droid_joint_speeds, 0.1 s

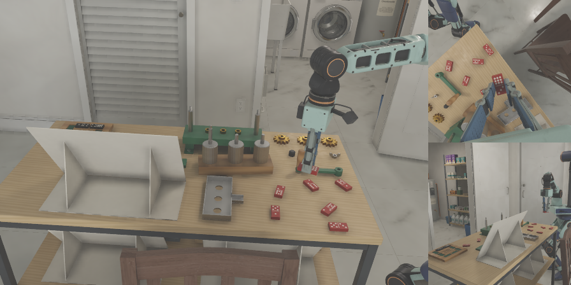R joints -51 52 32 48 -25 85 42, 314 581 214, 1 0 -100, -54 84 0, 26. Torso joints 318. Base. Camera -297 1267 794, 73 -45 -51, -51 -86 3

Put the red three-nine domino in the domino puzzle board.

[0.03, 0.00, 0.01, 0.00, 0.01, 0.00, -0.03, 1.00, 0.000, 0.023, -0.011, -0.01]
